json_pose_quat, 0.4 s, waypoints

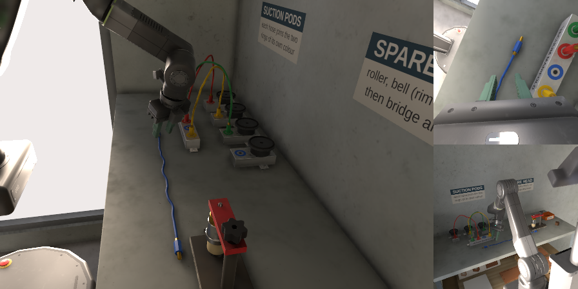R 561 11 60, -19 34 -92, 87 49 0, 35. Base. Camera 497 -794 483, 24 83 -50, 97 -25 6
{"arm": {"position": [0.561, 0.011, 0.060], "rotation": [0.173, -0.496, -0.845, -0.100], "gripper": 0.035}, "base": [0.000, 0.000, 0.000]}

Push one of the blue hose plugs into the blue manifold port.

{"arm": {"position": [0.554, 0.065, 0.064], "rotation": [0.250, -0.620, -0.713, -0.213]}}
